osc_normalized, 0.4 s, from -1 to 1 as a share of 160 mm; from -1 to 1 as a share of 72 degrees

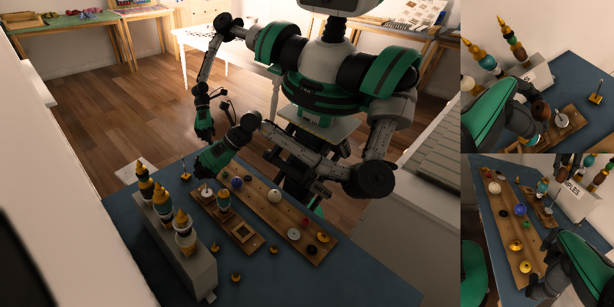R 314 -268 76, -15 21 -96, 72 69 4, 29, tips 16 16 107, 16 78 107, 6 43 74, -10 40 66, -21 39 60. L 502 -50 179, -4 -26 -96, -99 14 1, 34, tips 15 -19 124, 24 -68 125, 7 -67 126, -10 -43 56, -22 -42 51. Base. Camera 797 381 702, -50 -56 -66, -75 66 1

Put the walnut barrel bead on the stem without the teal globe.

[0.000, 0.000, 0.000, 0.000, 0.000, 0.000, 0.39, 0.000, 0.000, 0.000, 0.000, 0.000, 0.000, 0.000, 0.000, 0.000, 0.000, 0.000, 0.000, 0.000, 0.000, 0.000, -0.009, -0.127, -0.028, 0.000, 0.000, 0.000, 0.60, 0.000, 0.000, 0.000, 0.000, 0.000, 0.000, 0.000, 0.000, 0.000, 0.000, 0.000, 0.000, 0.000, 0.000, 0.000, 0.000, 0.000, 0.000]
